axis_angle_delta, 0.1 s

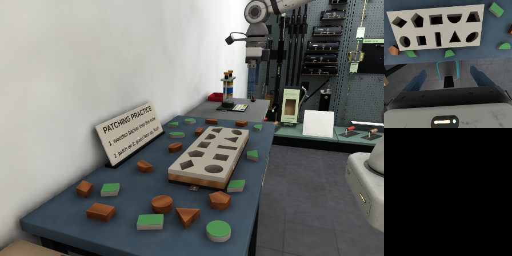R 498 -65 273, 0 0 -100, -4 -100 0, 110. Base. Camera 442 863 420, 27 -91 -32, -96 -28 -1

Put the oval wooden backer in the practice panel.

position: 4.9 1.4 0.7; rotation: 0.19 -0.27 -0.94 2.1
